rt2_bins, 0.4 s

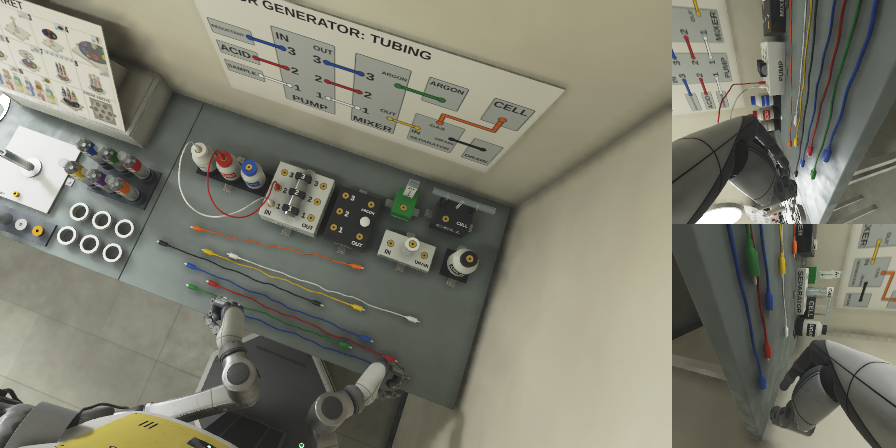R 297 -370 49, 0 -82 -57, 100 1 0, 14, tips 15 29 134, 16 72 135, 6 47 80, -11 44 72. L 297 154 88, 0 82 -57, -100 -1 0, 9, tips 16 -32 134, 17 -68 135, 7 -47 80, -11 -43 71. Base. Camera 372 -164 1231, 22 8 -97, 35 -94 0

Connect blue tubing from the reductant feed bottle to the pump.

0 128 128 128 128 128 128 221 128 128 128 128 128 128 128 128 128 128 128 128 128 128 102 128 128 128 232 128 128 128 128 128 128 128 128 128 128 128 128 128 128 128
